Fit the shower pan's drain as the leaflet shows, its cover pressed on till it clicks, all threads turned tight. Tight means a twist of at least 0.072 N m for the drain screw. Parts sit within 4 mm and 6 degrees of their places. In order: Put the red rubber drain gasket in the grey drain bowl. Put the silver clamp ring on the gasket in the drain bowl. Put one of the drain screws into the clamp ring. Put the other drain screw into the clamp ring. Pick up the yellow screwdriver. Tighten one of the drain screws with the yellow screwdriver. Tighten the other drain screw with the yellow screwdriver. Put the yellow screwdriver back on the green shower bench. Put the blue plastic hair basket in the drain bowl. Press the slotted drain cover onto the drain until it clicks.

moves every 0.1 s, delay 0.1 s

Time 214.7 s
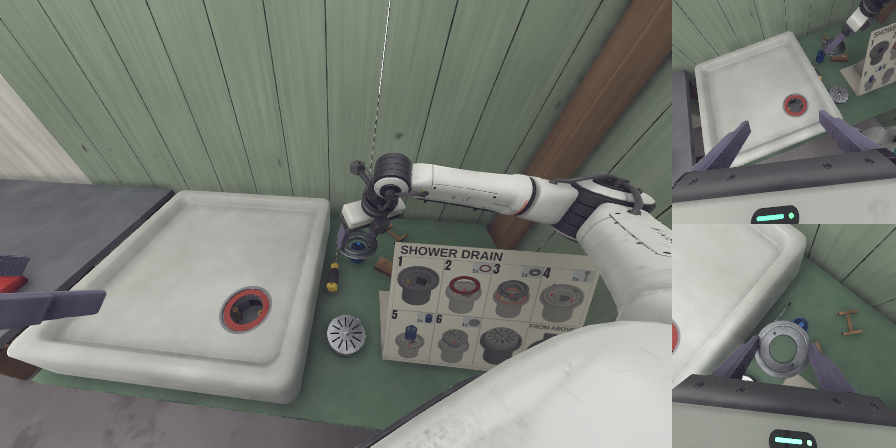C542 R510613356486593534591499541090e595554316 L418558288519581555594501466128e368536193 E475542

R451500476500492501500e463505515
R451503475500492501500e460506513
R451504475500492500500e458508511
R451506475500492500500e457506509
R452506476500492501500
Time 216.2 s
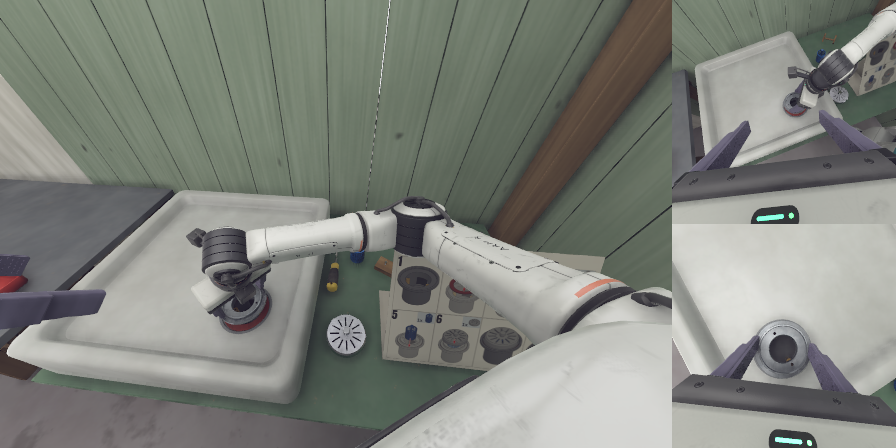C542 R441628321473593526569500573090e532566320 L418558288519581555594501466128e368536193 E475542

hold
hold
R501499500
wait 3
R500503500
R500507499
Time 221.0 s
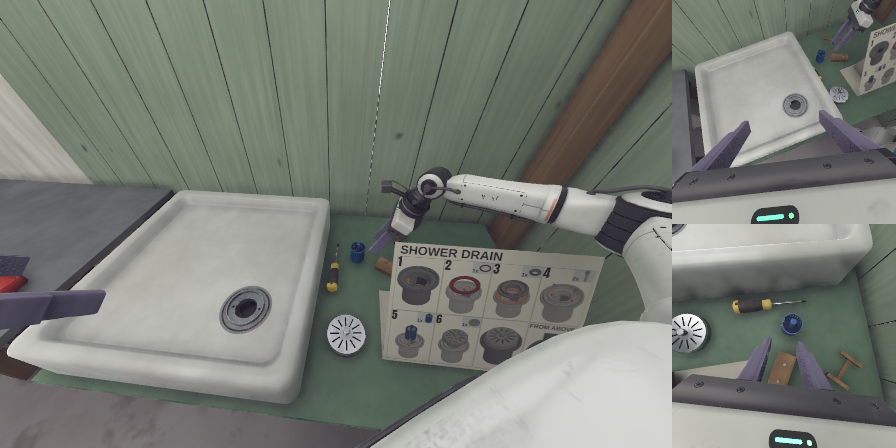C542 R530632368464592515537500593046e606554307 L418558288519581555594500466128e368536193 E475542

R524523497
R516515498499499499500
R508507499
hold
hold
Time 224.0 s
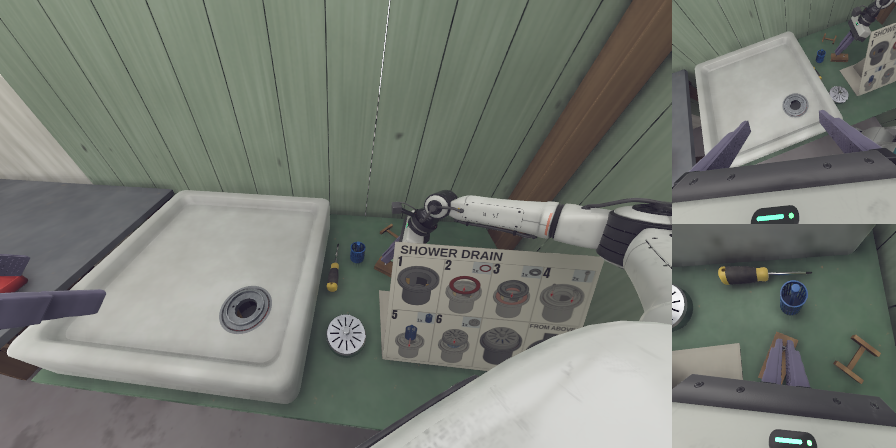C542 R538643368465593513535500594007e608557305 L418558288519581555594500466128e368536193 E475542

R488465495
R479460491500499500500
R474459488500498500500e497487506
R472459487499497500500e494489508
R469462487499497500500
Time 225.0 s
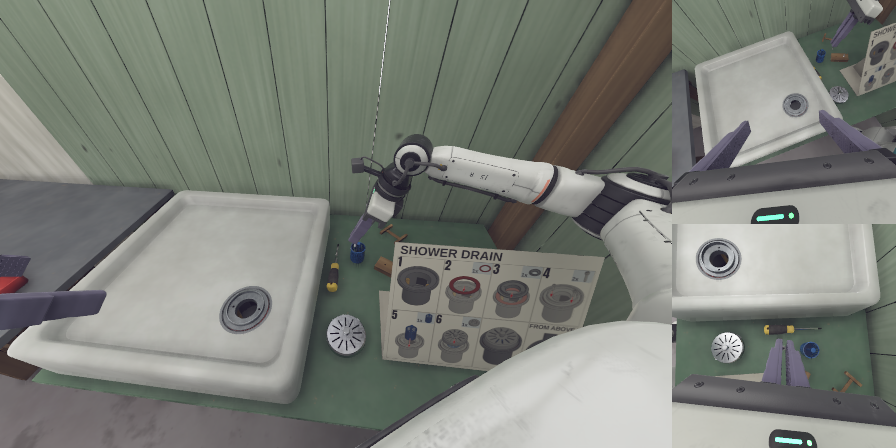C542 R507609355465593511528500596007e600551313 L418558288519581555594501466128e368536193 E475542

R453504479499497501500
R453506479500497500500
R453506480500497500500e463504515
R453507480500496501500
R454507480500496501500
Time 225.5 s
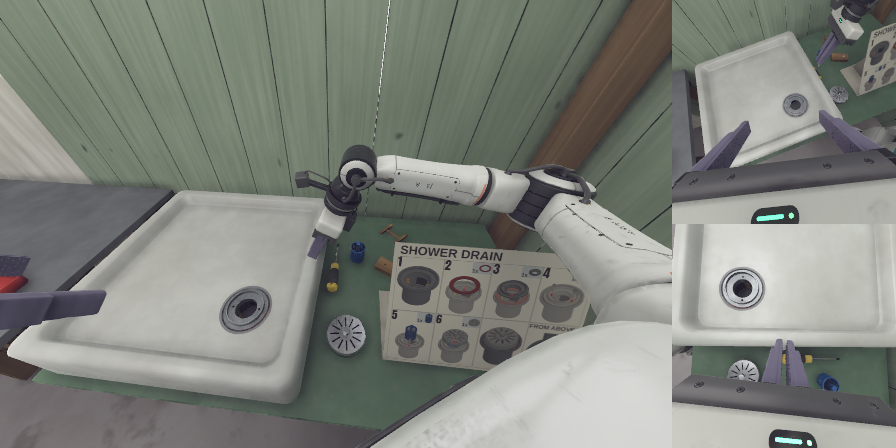C542 R481611343464593508522500597007e581554322 L418558288519581555594501466128e368536193 E475542

R454507480500497500500
R453506480500497500500
R453507479500497500500
R454507480501497501500
R454506480501497501500
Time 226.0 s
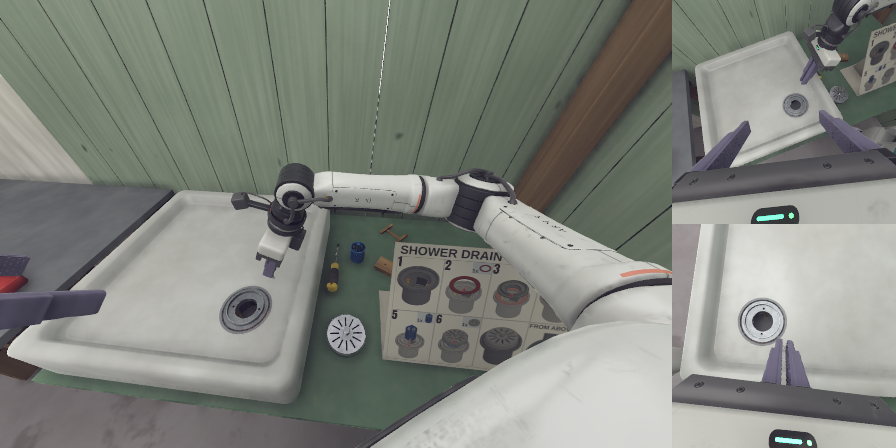C542 R455615332464593505516501599007e557557326 L418558288519581555594501466128e368536193 E475542

R454506480500497501500
R455508481500497501500
R466514485500497501500
R479520490
R491521496
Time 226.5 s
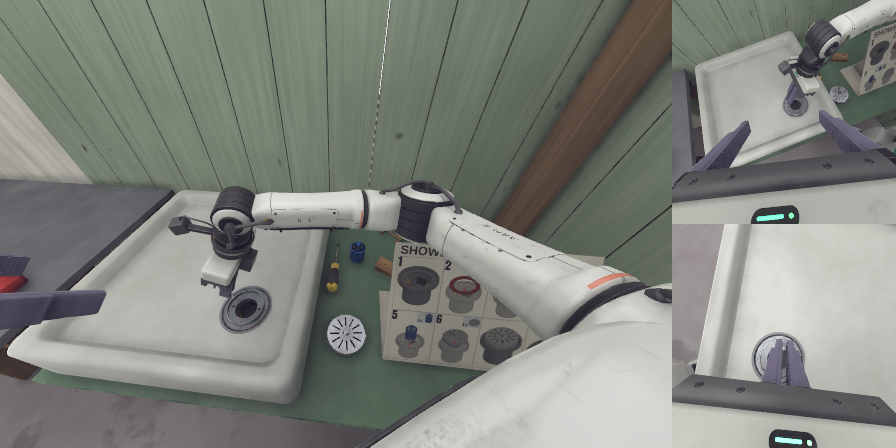C542 R433621322463593503510501599007e534560322 L418558288519581555594501466128e369536193 E475542

R497517499
R500510500
hold
hold
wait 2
R501503500
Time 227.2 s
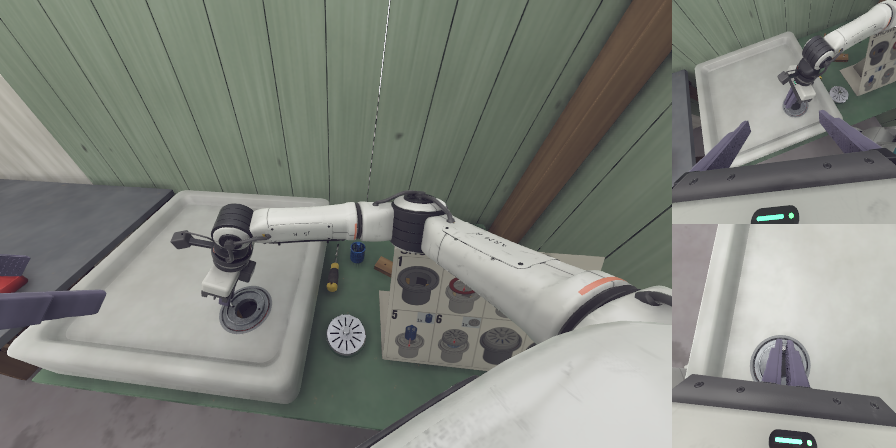C542 R431627321463593503511501599007e532564320 L418558288519581555594500466128e368536193 E475542

R501505500
R501506500
R501506500
hold
R500501500
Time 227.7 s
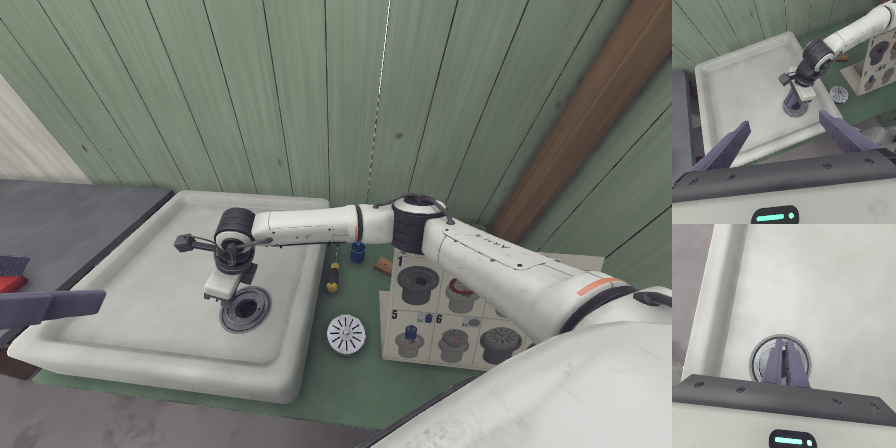C542 R432630321463593503510501599007e532565320 L418558288519581555594500466128e368536193 E475542

hold
hold
R500503500
R500506500
R500507500
R500505500
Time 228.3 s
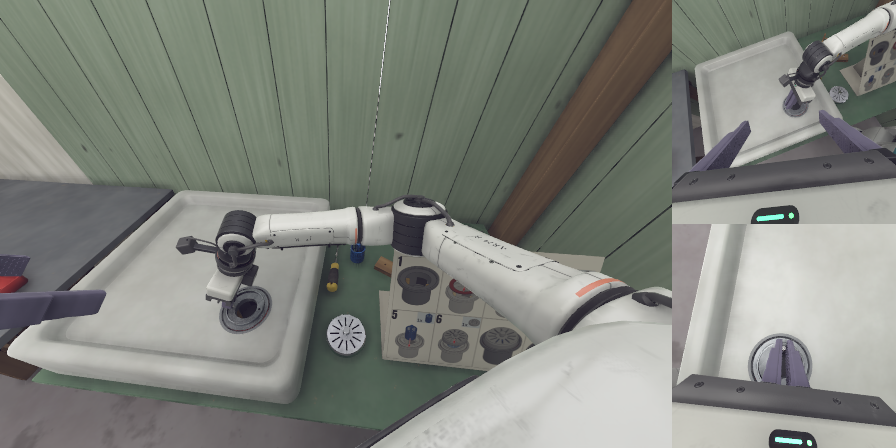C542 R432631321463593503511501599007e532566320 L418558288519581555594500466128e368536193 E475542

R500503500
hold
R500500500
hold
R500500500500500500510
R500500500500500500506
hold
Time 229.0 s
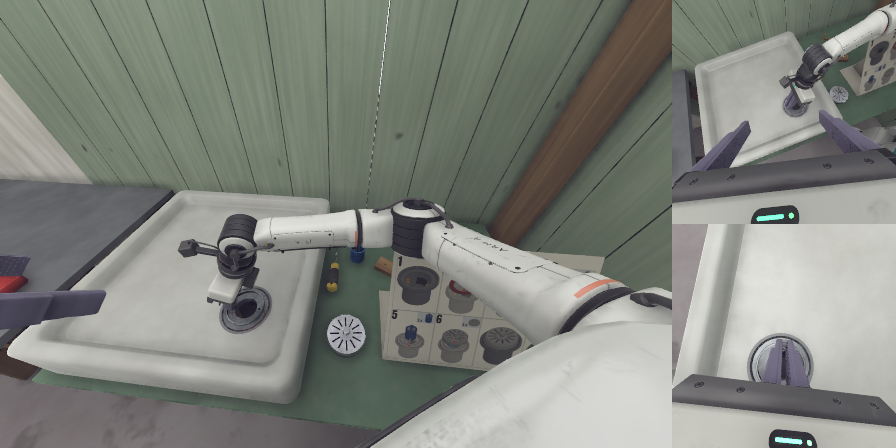C542 R432633321463593503511501599007e532566320 L418558288519581555594500466128e368536193 E475542

hold
hold
hold
R500498500
R500491500
R501483501
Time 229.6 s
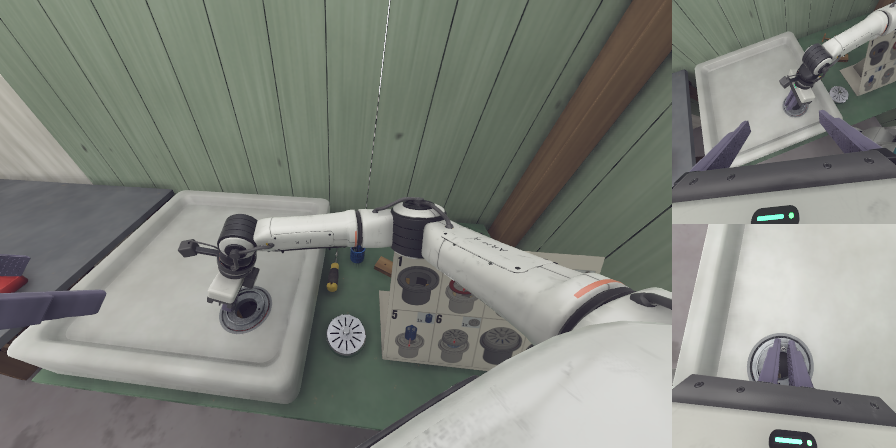C542 R432633321463593503510501599013e532566320 L418558288519581555594500466128e368536193 E475542

R508476506
R517474512
R529479519
R538487525
R541490528
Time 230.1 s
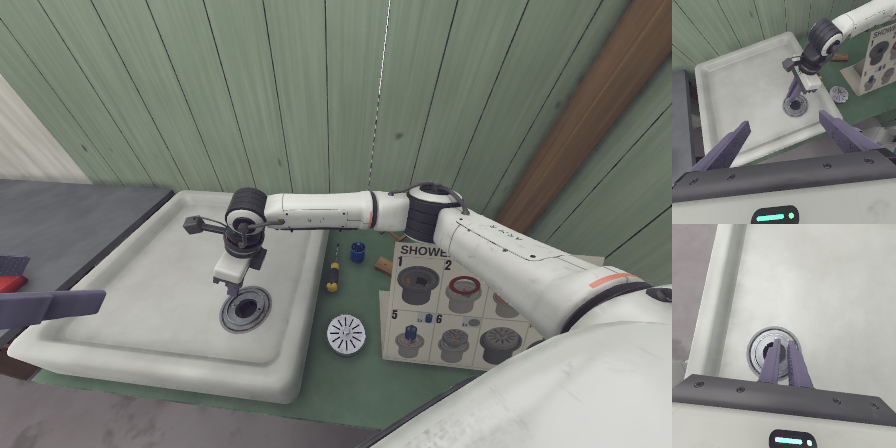C542 R439621326463593504511500599013e540561324 L418558288520581555594500466128e368536193 E475542

R541491529
R542491528
R543492527
R543494526500500499500
R544497525500500499503
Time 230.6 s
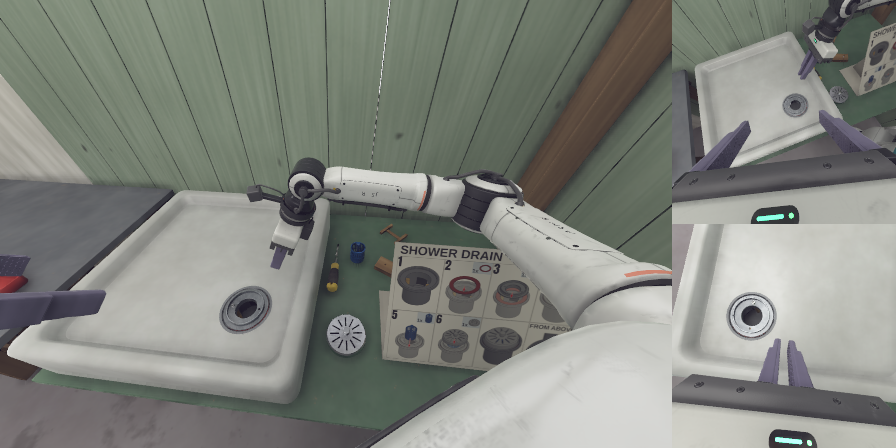C542 R463616342462593503511501599013e562558326 L418558288520581555594500466128e368536193 E475542

R546499523
R547502520500500500505
R547505517
R548508515500500499505
R548512512e533495486
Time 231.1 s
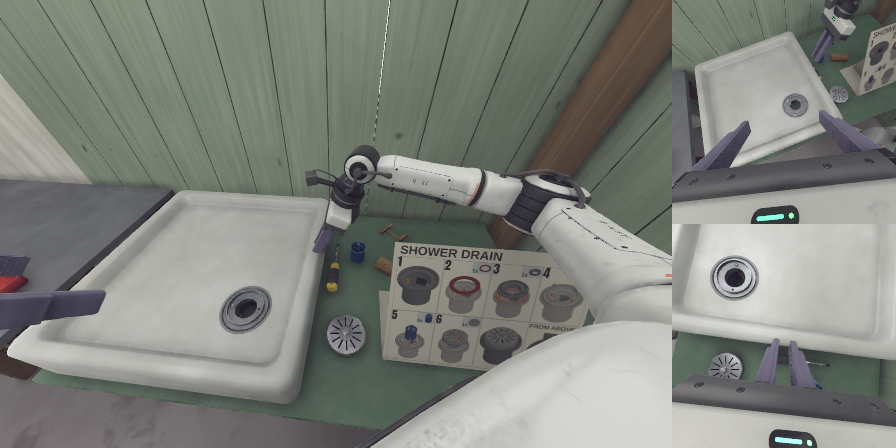C542 R491616355463593504510500599022e586556320 L418558288520581555594500466128e368536193 E475542

R547515510500500500504
R548517507
R547519505500500500505
R546521503
R547522503500500499504
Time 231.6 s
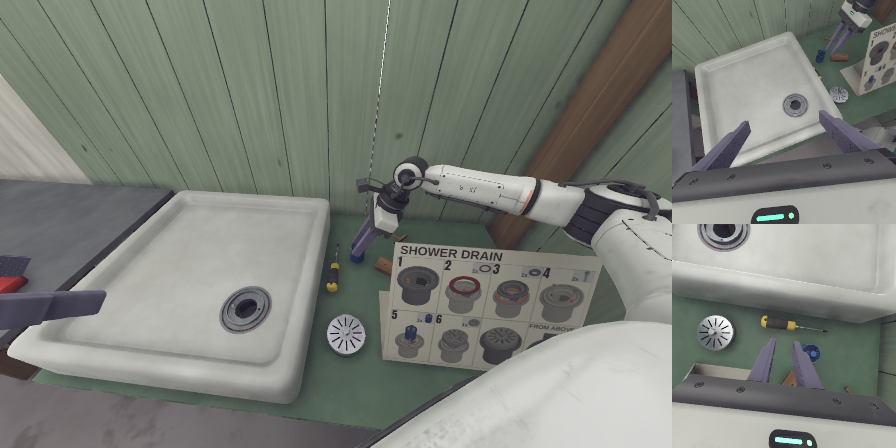C542 R515624359462593504510500599031e600555312 L418558288520581555594500466128e368536193 E475542

R547522502
R545521502500500500504
R543520502
R540518502
R530514502
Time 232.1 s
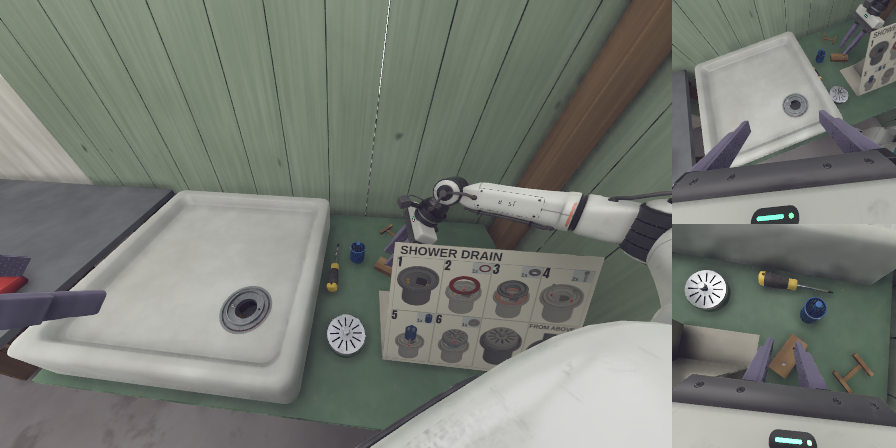C542 R540636360462593504510500599039e612553302 L418558288519581555594500466128e368536193 E475542

R519509501
R509505500
hold
R500500500
hold
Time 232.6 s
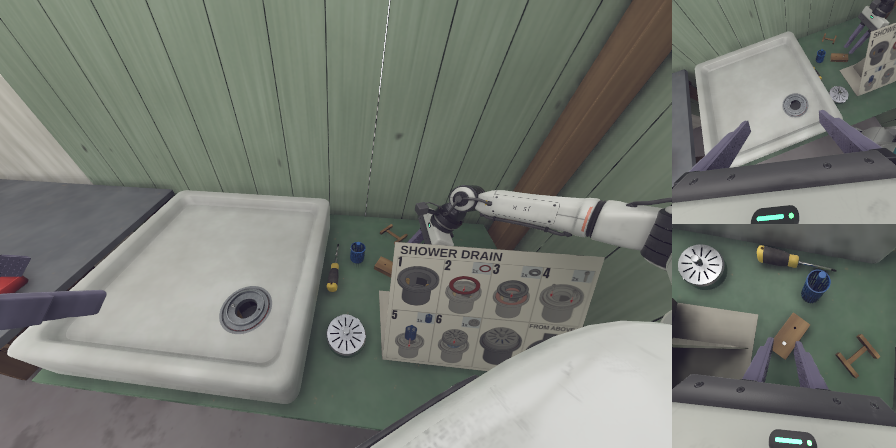C542 R550641361463593504510500599039e614553299 L418558288519581555594500466128e368536193 E475542

hold
R497504501500500500490
R494510501500500500483
R493514501
R495514501
R497513501
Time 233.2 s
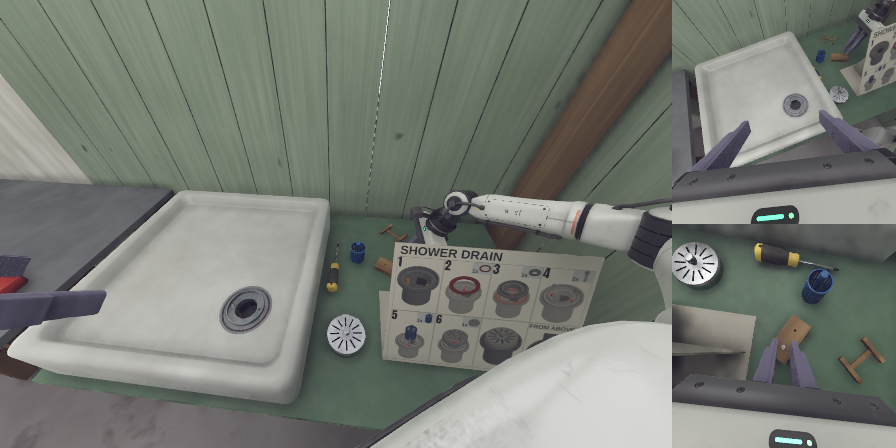C542 R548645361463593504510500599022e612555301 L418558288519581555594500466128e368536193 E475542

R499510501
R500505500
hold
hold
R500500500
hold
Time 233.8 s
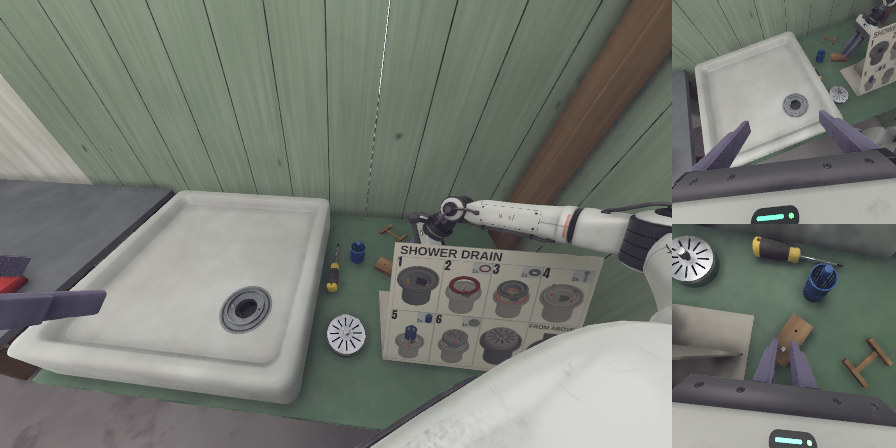C542 R547649361463593504510500599022e611557302 L418558288519581555594500466128e368536193 E475542

hold
R499500500500500500478
hold
R500500500
hold
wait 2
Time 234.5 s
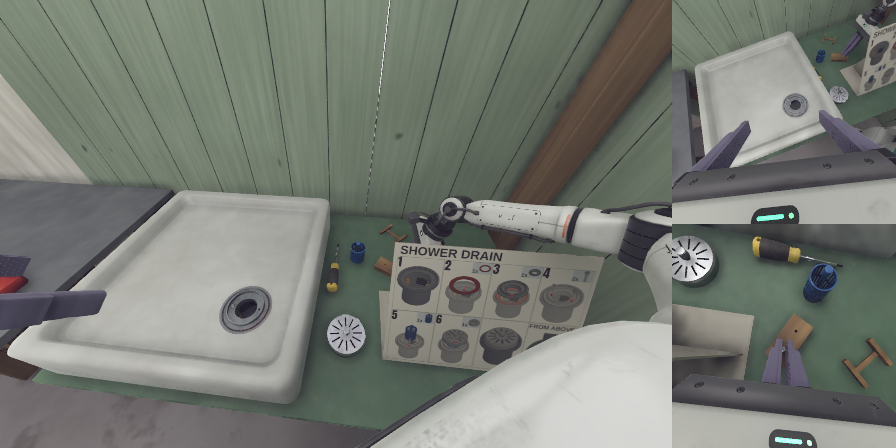C542 R547649361463593504510500599007e611557302 L418558288519581555594500466128e368536193 E475542

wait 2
R500494500
R500488500
R499479501
R495472501
R483468503499499500500
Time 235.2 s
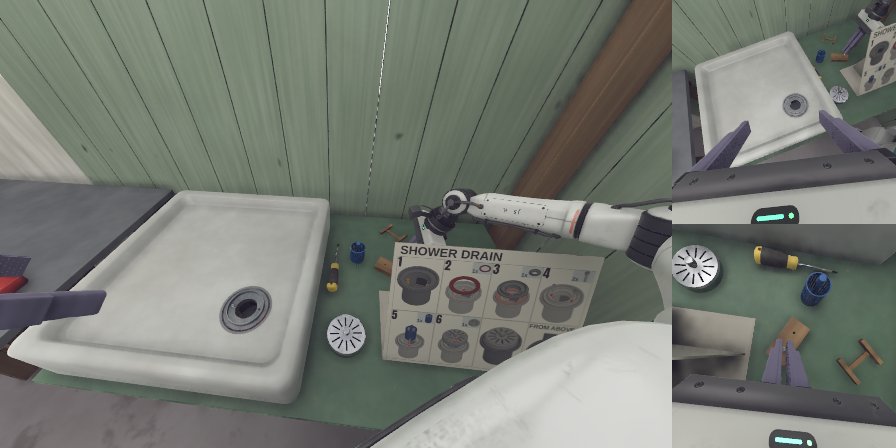C542 R547642362463593504510500599007e612555301 L418558288519581555594500466128e368536193 E475542

R469467507499498501500
R462467508499498501500e484498517
R459468507
R458471502
R456474497500499500500
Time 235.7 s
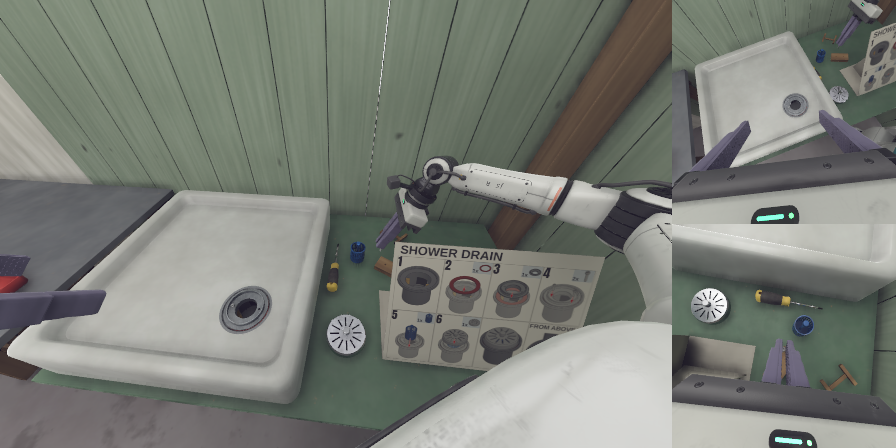C542 R528624365462592502508501600007e606553308 L418558288519581555594501466128e368536193 E475542

R455480490501499498500
R456486484501500497500
R457491478501500496500
R458495474501501494500
R459498472501501494500
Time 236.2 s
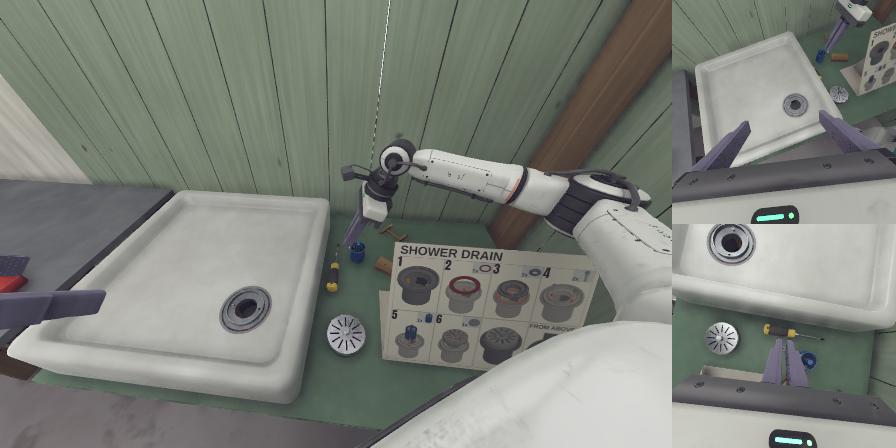C542 R504615356467594503508499600007e593553317 L418558288519581555594501466128e368536193 E475542

R459499471501501495500
R459499471501501496500e463498514
R459500471501500497500
R458501471
R457503472500501501500
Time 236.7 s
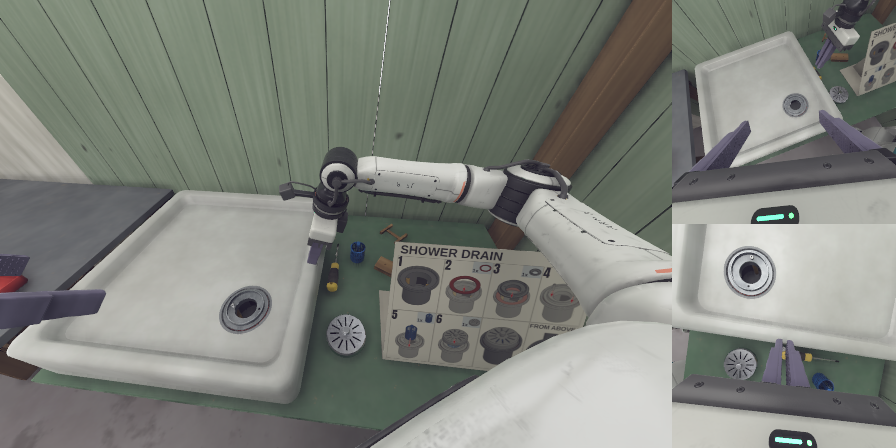C542 R481614340476597506509496600007e574553325 L418558288519581555594501466128e368536193 E475542

R456504472499501504500
R455506472499500506500
R455506472499500507500
R457508474498500508500
R467514480499500507500
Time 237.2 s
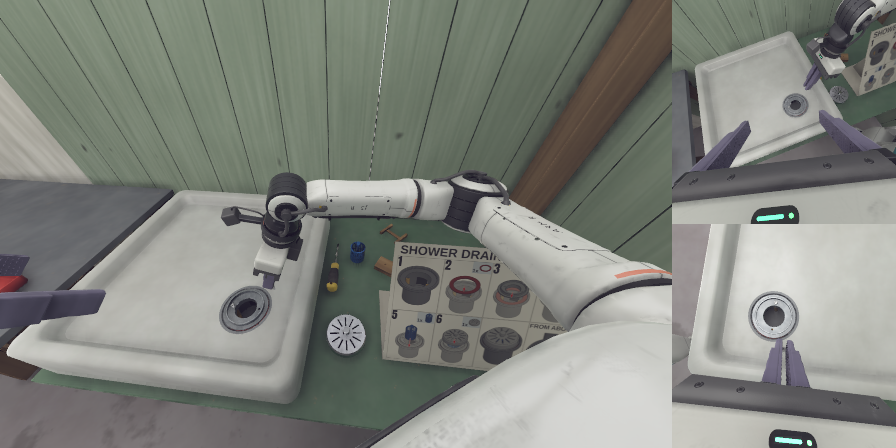C542 R456617325468595504510499600007e554558326 L418558288519581555594501466128e368536193 E475542

R479520487
R490520494500500502500
R498518499
R501510500
hold
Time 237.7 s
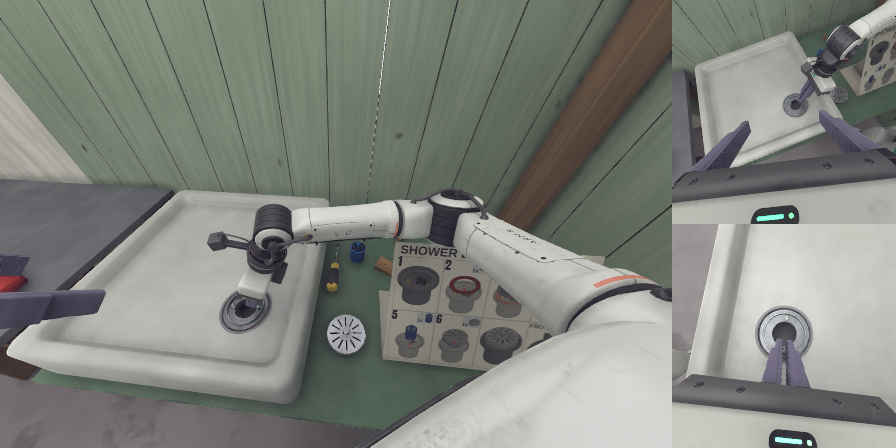C542 R448627320463593504510500599007e548564324 L418558288519581555594501466128e368536193 E475542

R500500500
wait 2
R500502500
R500503499
R500504499
R500505500
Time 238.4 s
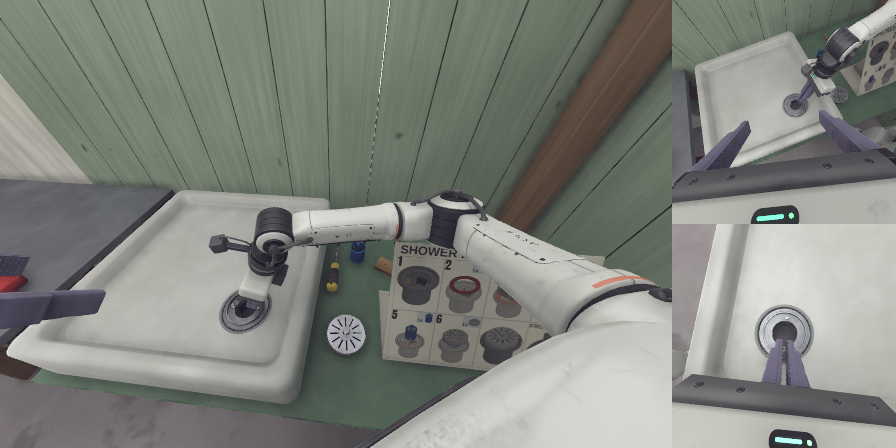C542 R448628320463593504510500600007e548565323 L418558288519581555594500466128e368536193 E475542

R500505500
R500504500
hold
hold
hold
R500502500
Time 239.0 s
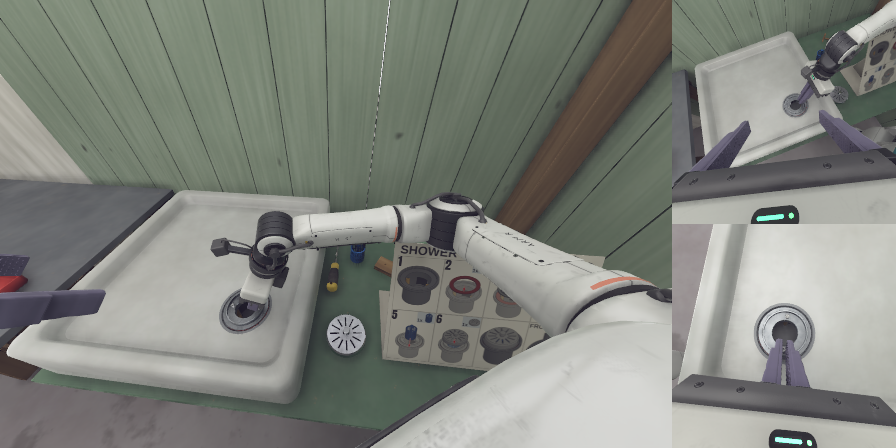C542 R448630320463593504510500600007e548566323 L418558288519581555594500466128e368536193 E475542

R500504500
R500505499
R500504500
R500502500
hold
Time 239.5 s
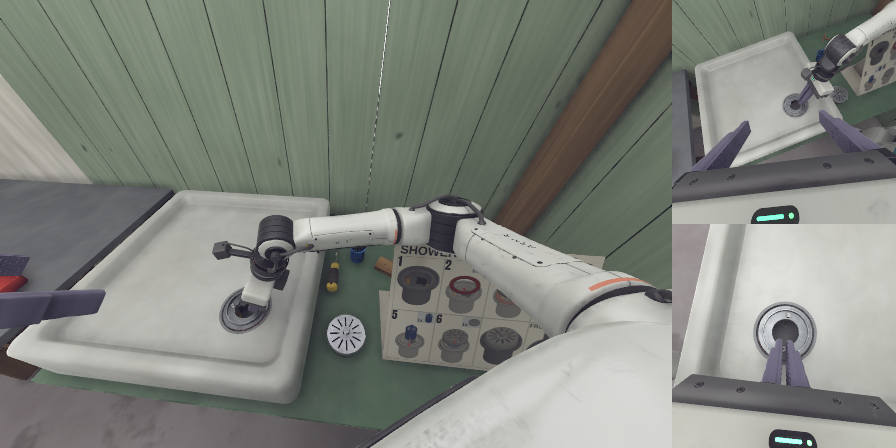C542 R448632320463593504510500600007e548567323 L418558288519581555594500466128e368536193 E475542

hold
hold
R500500500500500500510
R500500500500500500506
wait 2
R500499500
R500491500
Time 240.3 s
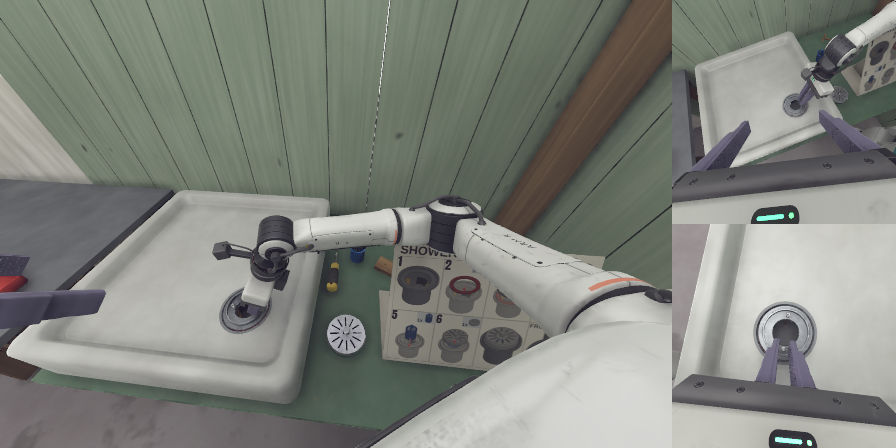C542 R448632319463593504510500600016e548567323 L418558288519581555594500466128e368536193 E475542

R502482501500501500500
R509476501499504499500
R518475501498507498500
R528480503497512498500
R537488504496516497500
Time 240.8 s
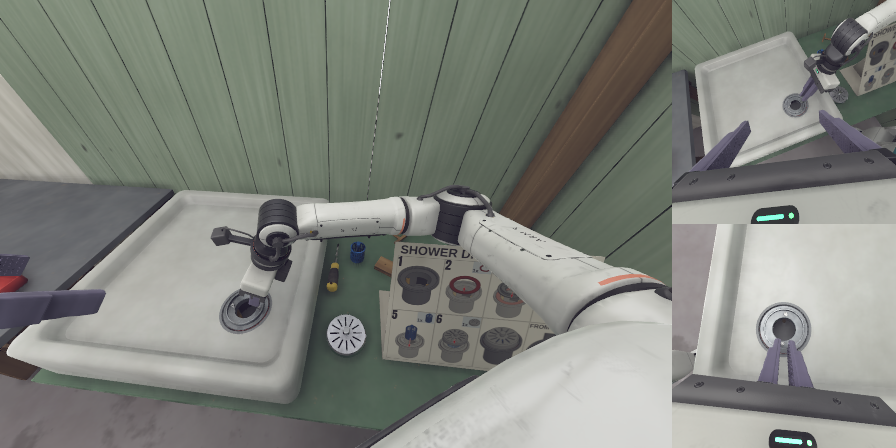C542 R452622320464593505516501599013e551563324 L418558288519581555594500466128e368536193 E475542

R541491504496517497500
R541491504496517497500
R540492504496517497500e530489499
R540492505497517496500e528489498
R537494507496516496500
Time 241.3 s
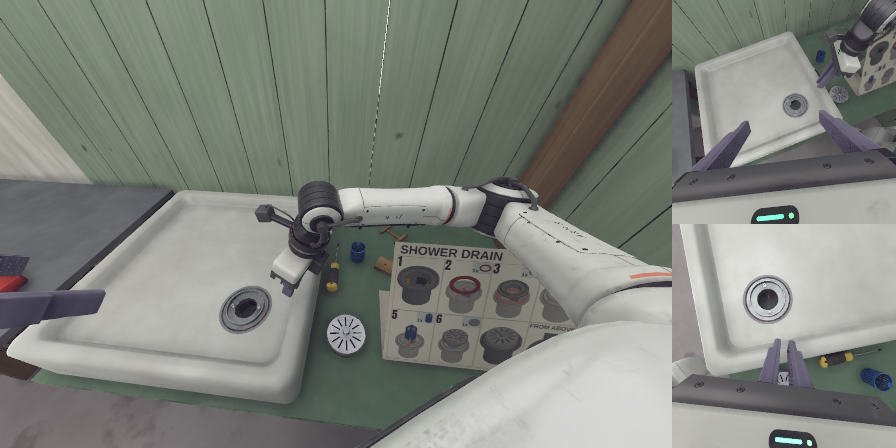C542 R476616322472595509549506587013e571558324 L418558288520581555594500466128e368536193 E475542

R534497509496516496503
R530500512496517496500
R526502516496517497506
R522505519496517497500
R519507522497517496510
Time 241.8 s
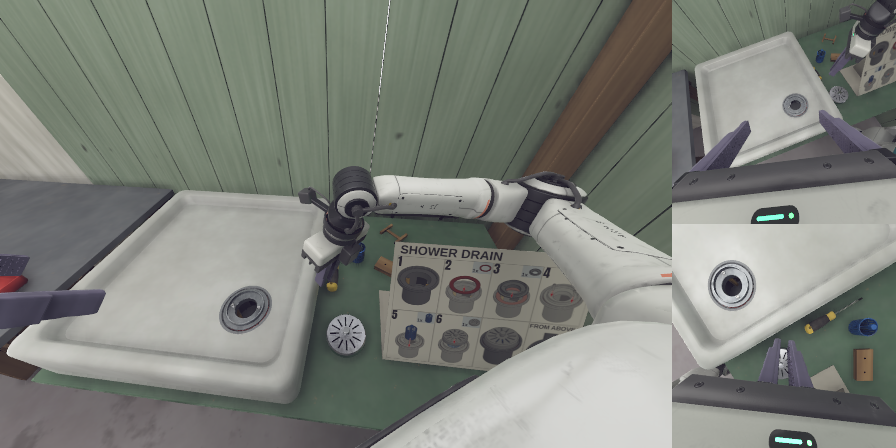C542 R492615328480597510572508568013e581556322 L418558288519581555594500466128e368536193 E475542

R515510525497517496500
R511513528496517497504
R507516531496517497500
R503518533497517497506
R500521535497517497500
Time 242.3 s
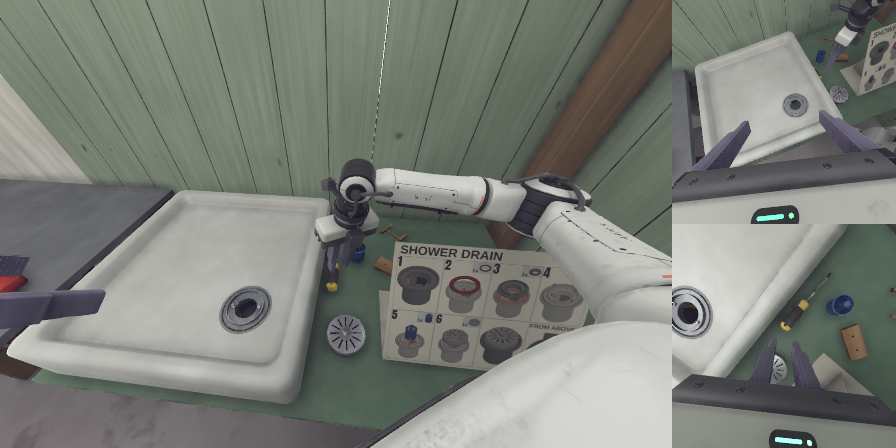C542 R500621343489599507591507540027e580558322 L418558288519581555594501466128e368536193 E475542

R498522538497517497505
R497523539497516497500
R497523539498516497505
R497521537498516497500
R496519534498515497500
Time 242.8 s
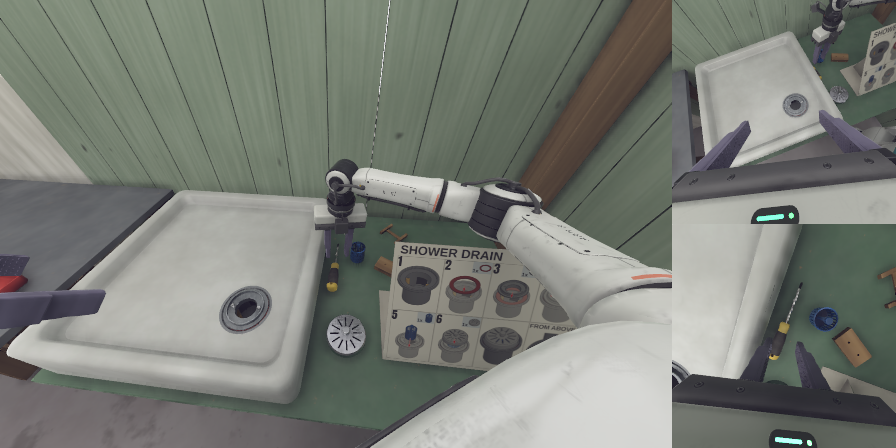C542 R499633363497600502600503508043e566561324 L418558288519581555594501466128e368536193 E475542

R497514526499511498500
R498509517500507499500
R499504509
hold
hold
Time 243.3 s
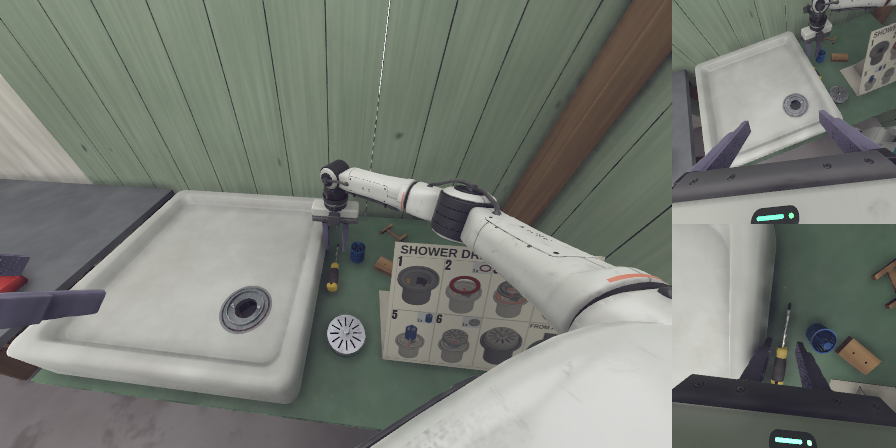C542 R498640375500600499599500490043e552562325 L418558288519581555594501466128e368536193 E475542

hold
hold
R500507500500501500495
R500515499500501500485
R501522498500501500500
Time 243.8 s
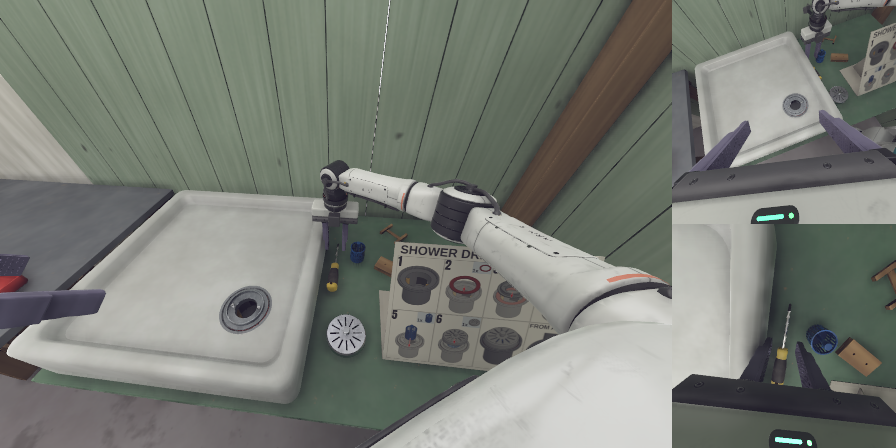C542 R498641375500600499599500490043e552563324 L418558288519581555594500466128e368536193 E475542

R502524499500502500483
R501522499
R500518499501501500500
R500514500
R500511500
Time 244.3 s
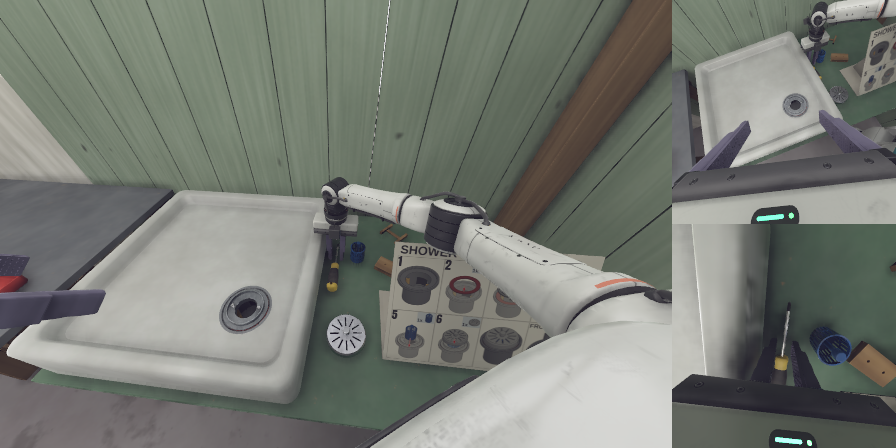C542 R498653375500600500599500487026e549568323 L418558288519581555594500466128e368536193 E475542

R500506500
hold
hold
R499500500500500500474
hold
hold
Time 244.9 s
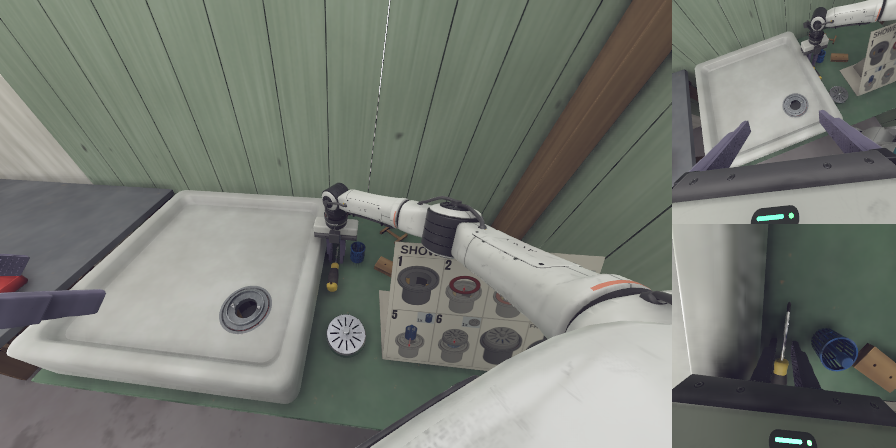C542 R498656375500600500599500487026e548569322 L418558288519581555594501466128e368536193 E475542

hold
hold
hold
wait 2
R501490500
R501480499499501501500
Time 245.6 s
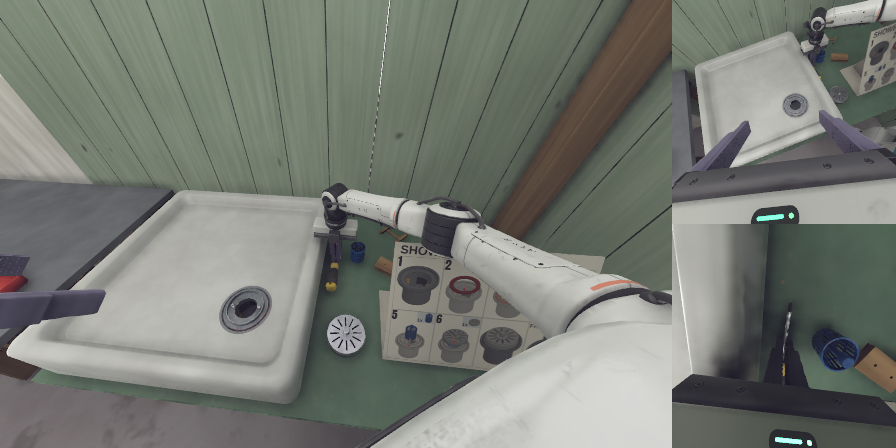C542 R498655374500600500599500487005e549569322 L418558288519581555594500466128e368536193 E475542

R501470493496503503500
R503464486492506505500 L501500501499499500496
R504461482489509506500 L506500504498498498500
R504461480487510507500 L512501509497496496487
R505462478486511508500 L520503516494492494500
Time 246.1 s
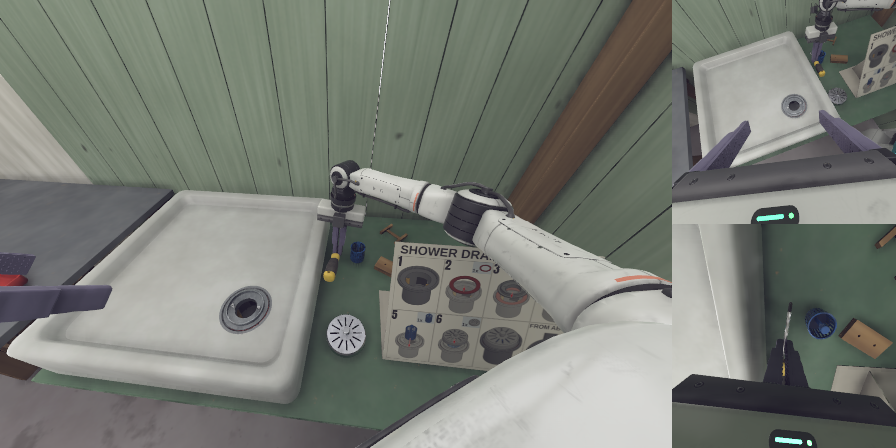C542 R500638368492599489597505476005e558564324 L419558289520582554595498468128e368536196 E475542

R505463478487511508500 L528503521492490492477
R504463479487511508500 L533503524492489491500e507491549
R504462479486511508500 L533503525492488490490e510490546
R504461479486510508500 L534502525491488490500
R504462479487510508500 L534502525491488490490
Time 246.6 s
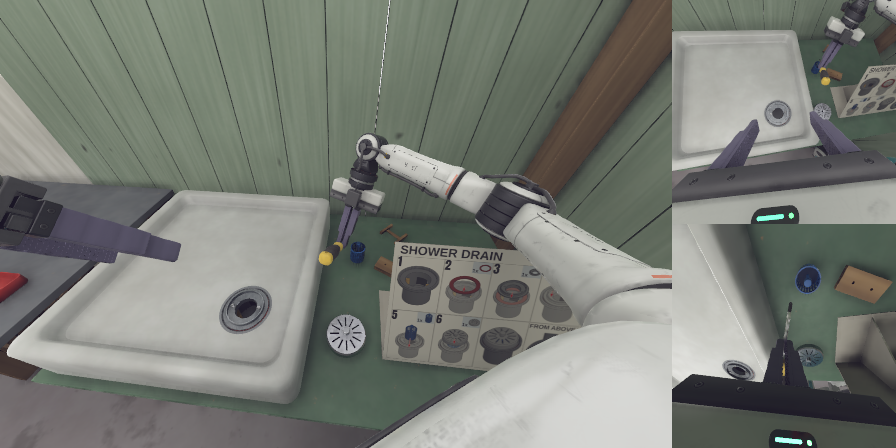C542 R502616357472591469588511454005e571560324 L436560301524586545597478490095e371533219 E475542

R504462479487511508500 L534503526492488490500
R503461479487511508500 L534503526492488490490
R501463481487510508500 L535502525491488489500
R497469482487510509500 L535502525491487489490
R488482484487511509500 L534502526492487490500
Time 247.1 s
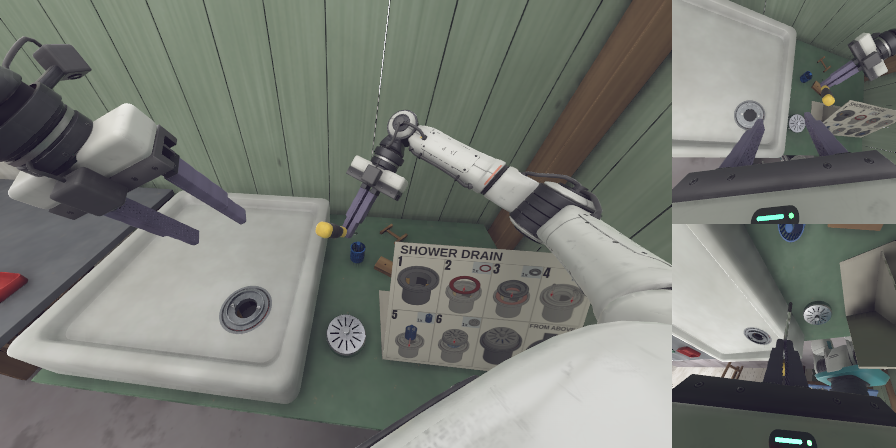C542 R503596346451576457575511434005e584559320 L455561316532588535590460518066e381530242 E475542

R479494487487510508500 L534503526492488491493
R469506490488509507500 L533509525493490491500
R464515494489509507500 L530516523495492492500
R470516496492507506500 L523523518497495496500
R481511498495505504500 L517529513
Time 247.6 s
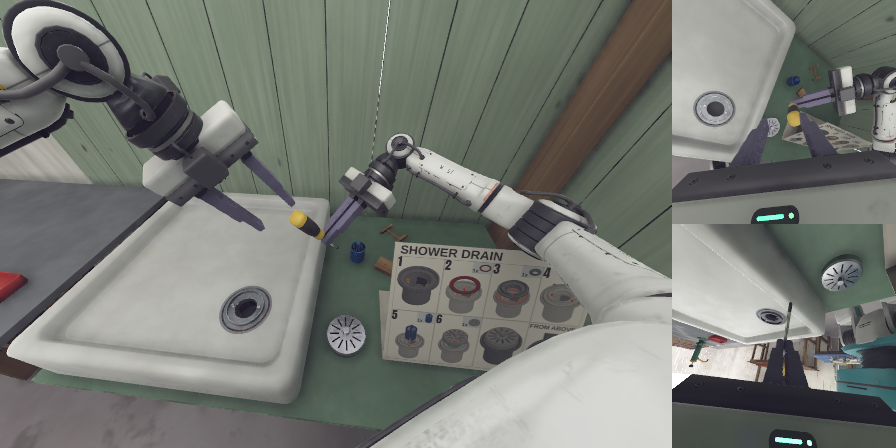C542 R489597340434557452560503420005e585565317 L473567329539587530577451541058e395531258 E475542

R491505499 L515531511
L514531510501500500495
L512529510
L511525509501500500488
L509519507
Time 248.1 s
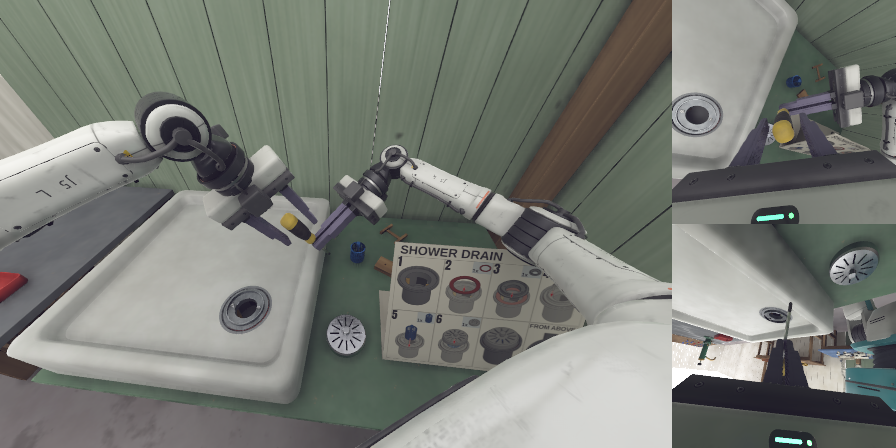C542 R485599339431555453558502418005e584568317 L480584335539587530577451541058e401539263 E475542

L506513504
L503507502
hold
hold
L499499500500500500460
L499499500500500500460
